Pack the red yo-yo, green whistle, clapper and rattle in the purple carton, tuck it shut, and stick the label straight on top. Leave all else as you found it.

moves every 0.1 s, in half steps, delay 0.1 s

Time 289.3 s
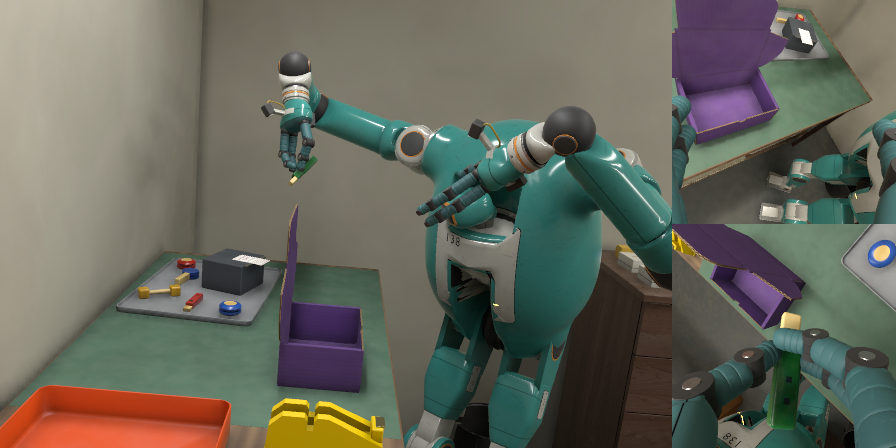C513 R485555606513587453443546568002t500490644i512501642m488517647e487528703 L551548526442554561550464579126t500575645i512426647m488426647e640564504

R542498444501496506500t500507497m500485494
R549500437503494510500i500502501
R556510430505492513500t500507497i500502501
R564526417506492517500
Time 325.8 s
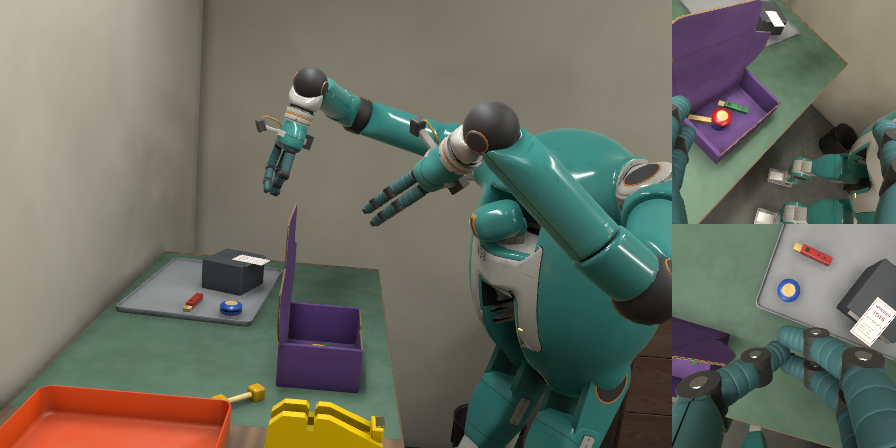C513 R473568604474596491468500595000t500495643i512503646m488504646e517529676 L532548513470554579576464554126t500575645i512426647m488426647e606564459

B513539448
B513539448
B514540447
B514540447
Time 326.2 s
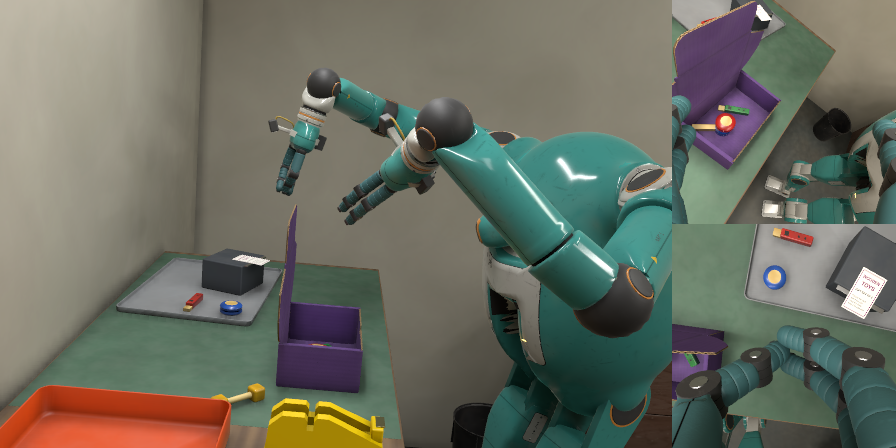C513 R479568609473596495483500598000t500495643i512503646m488504646e534529674 L524548510483554582584464541126t500575645i512426647m488426647e588564445

B513539447
B513538448
B513538449
B513537450
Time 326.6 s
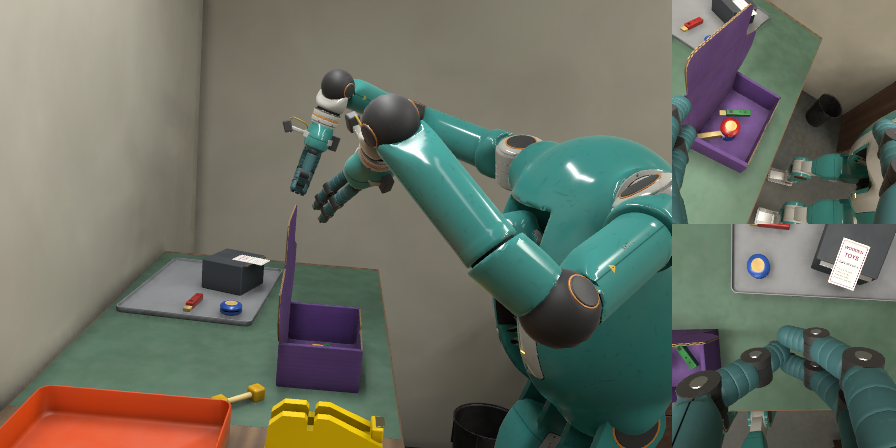C513 R486568613473596499499500600000t500495643i512503646m488504646e551529668 L514548509496554584589464527126t500575645i512426647m488426647e568564434

B512536451
B512535453
B511534455
Ri500499500 B511532457
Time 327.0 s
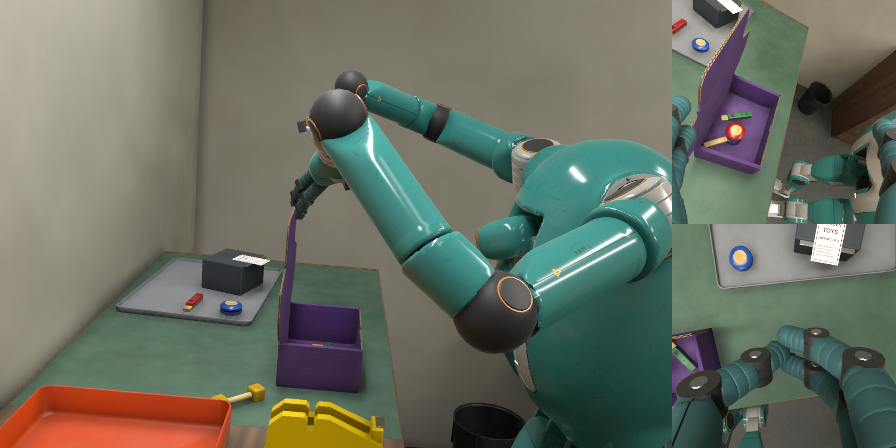C513 R493568616473596504513500599000t500495643i512503646m488504646e566529661 L506548509509554584592464514126t500575645i512426647m488426647e548564427

B510531459
B509529462
B509527464
B508525467
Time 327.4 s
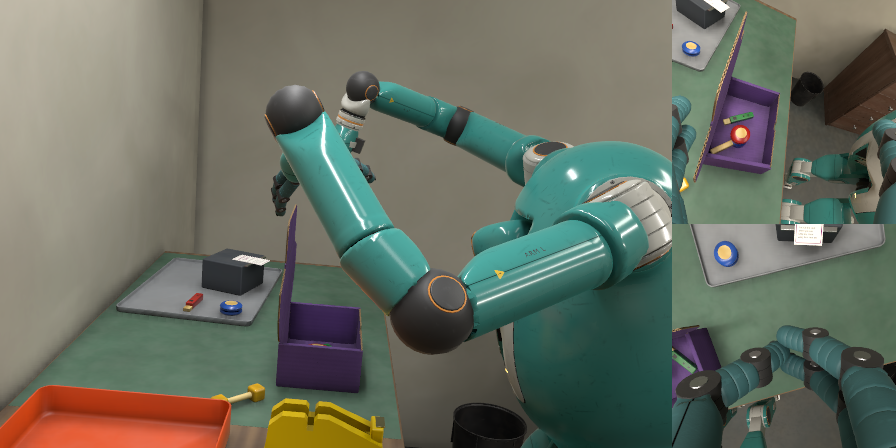C513 R500568618474596507526500597000t500495643i512503646m488504646e577529653 L498548510519554582593464502126t500575645i512426647m488426647e530564423

B507522470
B507520473
B506518477
B505515480
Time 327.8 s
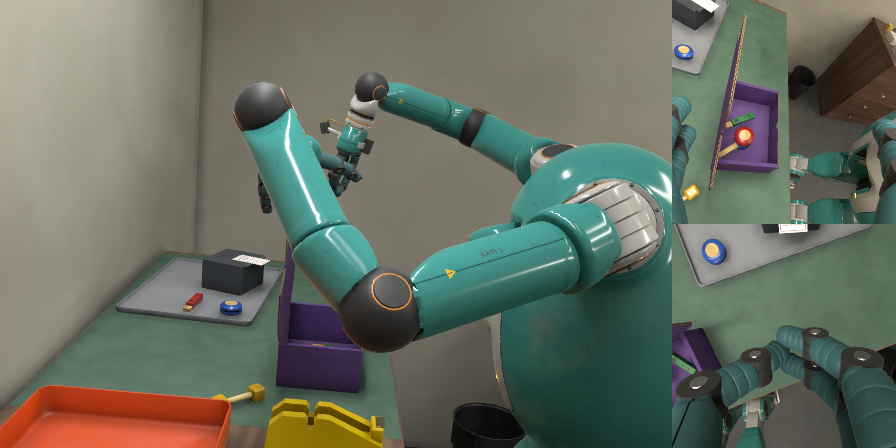C513 R504568619474596509535500594000t500495643i512503646m488504646e585529647 L493548511527554580593464493126t500575645i512426647m488426647e516564422

B504512483
B503510487
B502507491
B501504494
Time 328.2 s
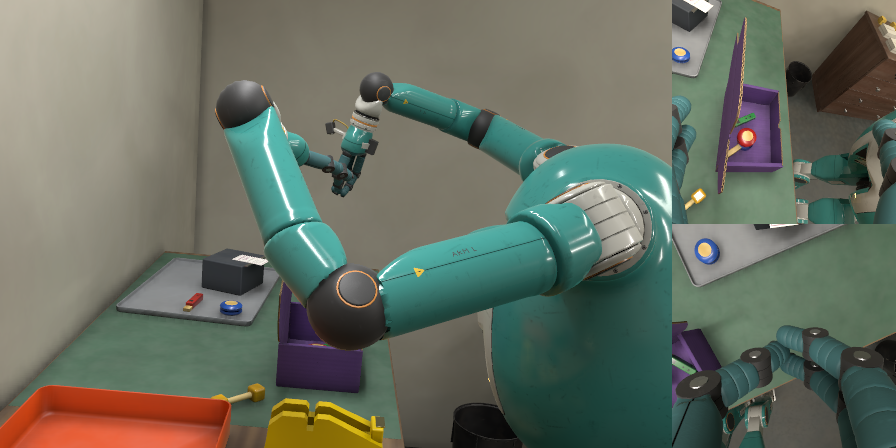C513 R507568619475596511539500592000t500495643i512503646m488504646e588529643 L490548512531554578593464489126t500575645i512426647m488426647e509564422

hold
hold
hold
hold
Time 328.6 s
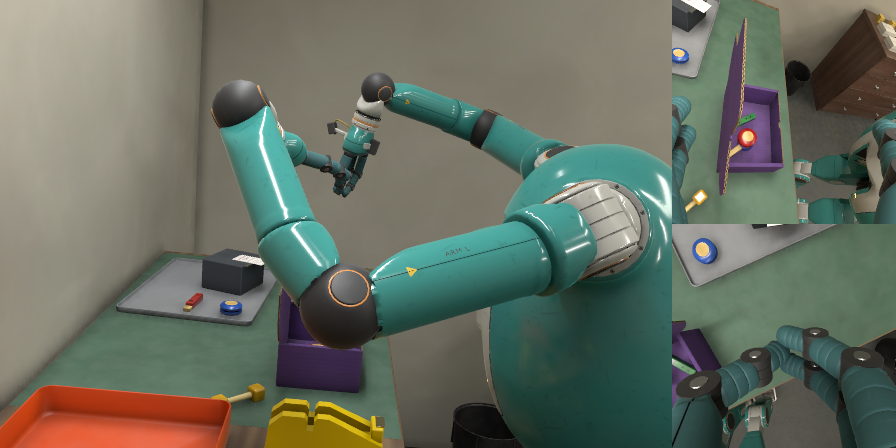C513 R508568619475596511540500591000t500495643i512503646m488504646e589529642 L490548512532554578592464488126t500575645i512426647m488426647e507564422

hold
E510501
E534503
E568506
E599509
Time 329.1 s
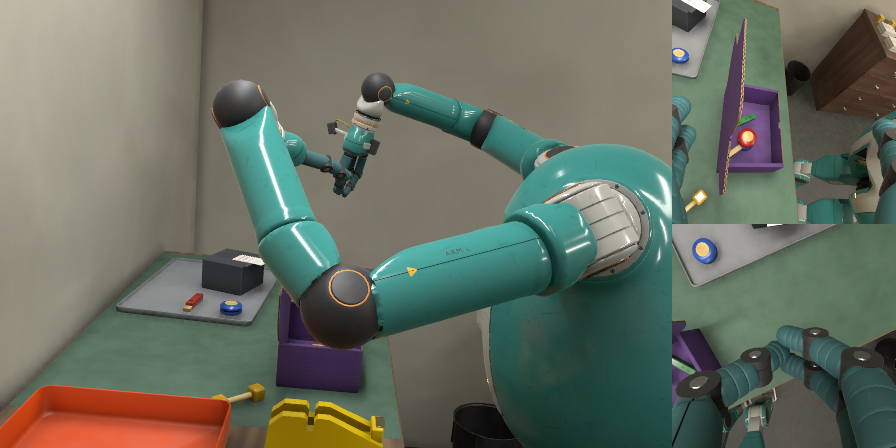C513 R508568619475596511540500591000t500495643i512503646m488504646e589529642 L490548512532554578592464488126t500575645i512426647m488426647e507564422

E619511
E624511
E611510
E582507
